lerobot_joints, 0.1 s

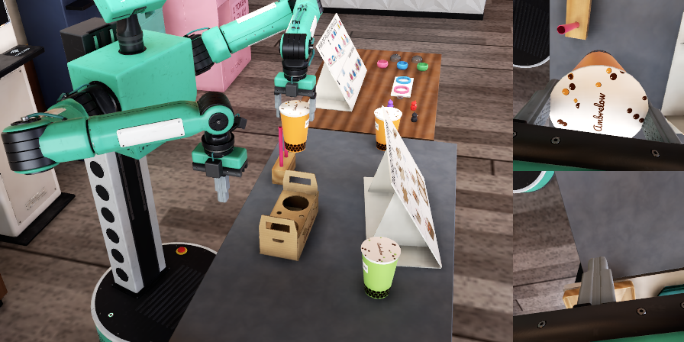R joints 120 51 -108 98 -70 93 -59, 583 -298 309, -1 0 -100, 97 25 -1, 0. L joints 116 44 -102 115 110 -88 -7, 499 176 277, -1 0 -100, 97 24 -1, 89. Torso joints 604. Base. Camera 1228 -1093 1028, -48 69 -54, 84 54 -5
{"right_j1.pos": 120.1, "right_j2.pos": 50.6, "right_j3.pos": -108.0, "right_j4.pos": 98.2, "right_j5.pos": -70.5, "right_j6.pos": 93.2, "right_j7.pos": -59.3, "right_grip.pos": 0, "left_j1.pos": 116.0, "left_j2.pos": 44.1, "left_j3.pos": -101.9, "left_j4.pos": 114.8, "left_j5.pos": 109.8, "left_j6.pos": -88.3, "left_j7.pos": -7.5, "left_grip.pos": 81, "t1.pos": 603.7, "forward.pos": 0.0, "left.pos": 0.0, "turn_left.pos": 0.0}

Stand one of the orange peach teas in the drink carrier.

{"right_j1.pos": 120.2, "right_j2.pos": 50.6, "right_j3.pos": -108.0, "right_j4.pos": 98.2, "right_j5.pos": -70.4, "right_j6.pos": 93.3, "right_j7.pos": -59.3, "right_grip.pos": 0, "left_j1.pos": 116.5, "left_j2.pos": 37.6, "left_j3.pos": -100.5, "left_j4.pos": 114.3, "left_j5.pos": 111.8, "left_j6.pos": -86.8, "left_j7.pos": -1.8, "left_grip.pos": 75, "t1.pos": 603.1, "forward.pos": 0.0, "left.pos": -0.1, "turn_left.pos": 0.0}
